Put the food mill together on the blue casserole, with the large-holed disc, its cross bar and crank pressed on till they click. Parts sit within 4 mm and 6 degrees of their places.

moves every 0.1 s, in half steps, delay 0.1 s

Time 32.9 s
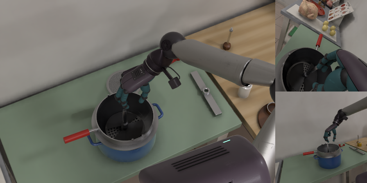C556 R504791443497600495404496472034t515522625i524571626m506571625r490541565l478540559e596717402

R617532562502496502500l501499501
R615540562500496502500
R614544560500496502500
R614548560502496502500
R614550560502494502500
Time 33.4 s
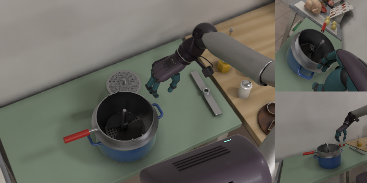C556 R528797456495600495405494469034t515522625i524571626m506571625r490540566l479539560e607726402

R612554557e531564519
R608558557502496502500
R606562556502496502500
R603566554502496502500
R593568550502496500500
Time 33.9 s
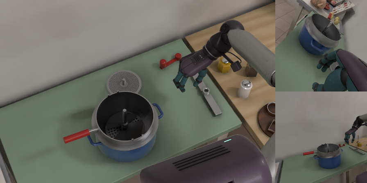C556 R551809469493600496406492466034t515522625i524571626m506571625r490540566l479539560e613739406

R578568542502496500500
R558560530
R537548518
R521532508500498500500
hold
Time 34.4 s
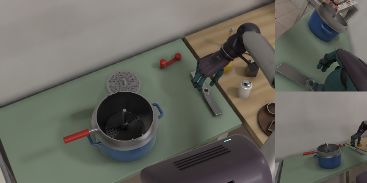C556 R566822478492600496407491464034t515522625i524571626m506571625r490540566l479539560e614750410

R502506500
hold
hold
hold
hold
